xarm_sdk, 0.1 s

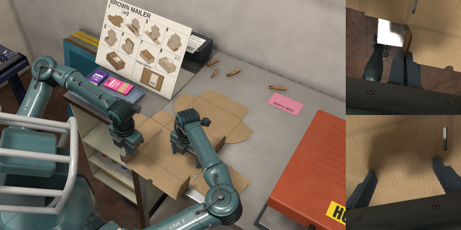R 481 -121 15, 1 0 -100, 5 -100 0, 91. L 354 30 57, 5 0 -100, 4 -100 0, 2. Base. Camera -92 -545 1041, 51 43 -75, 64 -77 0
right.set_servo_cartesian([481.2, -120.9, 14.8, 180.0, -0.7, 2.9])
right.set_gripper_position(703)
left.set_servo_cartesian([354.1, 30.2, 56.6, -179.9, -2.8, 2.3])
left.set_gripper_position(17)
base.move(0.0, 0.0, 0.0)

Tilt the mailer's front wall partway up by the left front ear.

right.set_servo_cartesian([480.4, -121.4, -3.1, 179.4, 0.1, 3.1])
right.set_gripper_position(708)
left.set_servo_cartesian([378.3, 29.6, 67.6, -180.2, -2.5, 2.8])
left.set_gripper_position(32)
base.move(0.0, 0.1, 0.0)
